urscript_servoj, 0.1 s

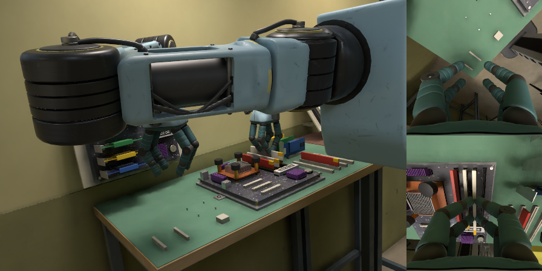R joints 90 33 -96 97 -89 81 -26, 476 -89 72, 0 6 -100, 0 -100 -6, 0, tips 19 -7 130, 19 8 130, -19 8 131, -19 -7 131. L joints 99 85 -89 133 -83 97 -93, 346 300 151, 0 0 -100, -79 -62 0, 33, tips 19 24 131, 19 -24 131, -19 -24 131, -19 24 131. Torso joints 687. Base. Camera -227 592 350, 82 -54 -22, -57 -82 -11
servoj([1.5724, 0.5796, -1.6685, 1.6959, -1.5578, 1.4195, -0.4613]) # right
rq_move(255) # right
set_thumb([0.019, -0.007, 0.130]) # right
set_index([0.019, 0.008, 0.130]) # right
set_middle([-0.019, 0.008, 0.131]) # right
set_ring([-0.019, -0.007, 0.131]) # right
servoj([1.7297, 1.4791, -1.5582, 2.3199, -1.4454, 1.6870, -1.6292]) # left
rq_move(180) # left
set_thumb([0.019, 0.024, 0.131]) # left
set_index([0.019, -0.024, 0.131]) # left
set_middle([-0.019, -0.024, 0.131]) # left
set_ring([-0.019, 0.024, 0.131]) # left
set_torso([0.687])
set_base([0.000, 0.000, 0.0000])

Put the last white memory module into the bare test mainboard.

servoj([1.5651, 0.5822, -1.6732, 1.6956, -1.5649, 1.4118, -0.4636]) # right
set_thumb([0.019, 0.024, 0.106]) # right
set_index([0.019, -0.037, 0.087]) # right
set_middle([-0.019, -0.037, 0.086]) # right
set_ring([-0.019, 0.038, 0.085]) # right
set_thumb([0.019, 0.025, 0.131]) # left
set_base([0.000, 0.000, 0.0002])
